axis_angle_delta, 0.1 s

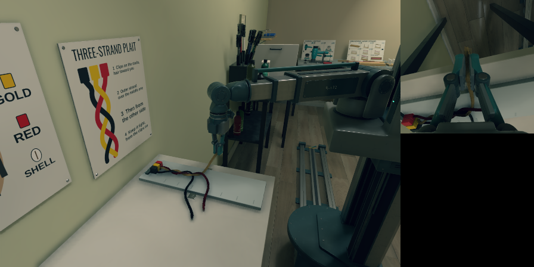R 542 319 825, -1 0 -100, -98 21 1, 5. Base. Camera 314 1060 1271, 34 -83 -43, -93 -37 -2

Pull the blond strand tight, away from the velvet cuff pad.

position: -0.5 0.2 0.0; rotation: 0.14 -0.20 -0.97 2.1; gripper: 0.0
